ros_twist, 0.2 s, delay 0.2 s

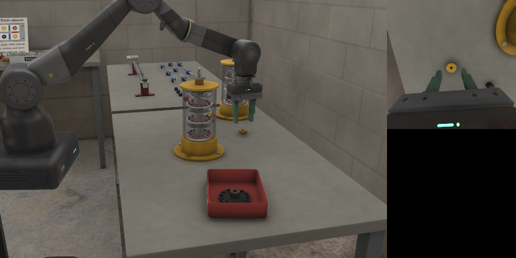R 724 159 55, 0 -1 -100, -95 -31 0, 47. Base. Camera 527 -1110 475, 2 94 -34, 100 -2 0

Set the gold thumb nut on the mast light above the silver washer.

twist: {linear: {x: 0.002, y: 0.001, z: -0.065}, angular: {x: 0.00, y: 0.00, z: 0.00}}
gripper: {position: 0.047}
cmd_vel: {linear: {x: 0.000, y: 0.000}, angular: {z: 0.00}}
